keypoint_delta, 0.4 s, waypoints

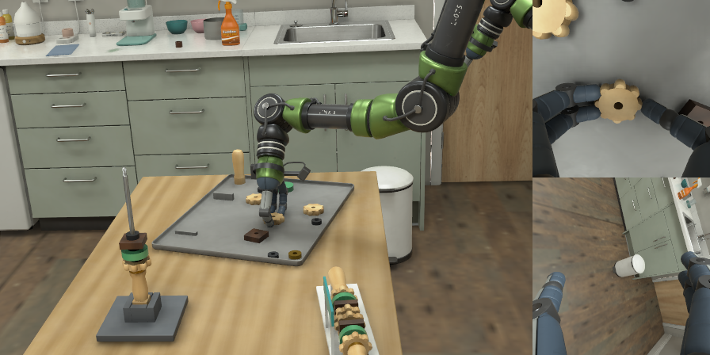R 457 435 1961, -45 54 71, 19 -72 67, 126, tips 0 -75 146, 12 74 147, -12 74 147. L -23 671 1506, 0 100 0, -24 0 -97, 39, tips 0 28 129, 12 -28 130, -12 -27 130. Base. Camera 675, -2 35 94, 100 6 0

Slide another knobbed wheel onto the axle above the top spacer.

R500500500500500500499500500t500500500i500500500m500500500 L501475495501500514495500486t500495498i500504499m500505499 B500500500
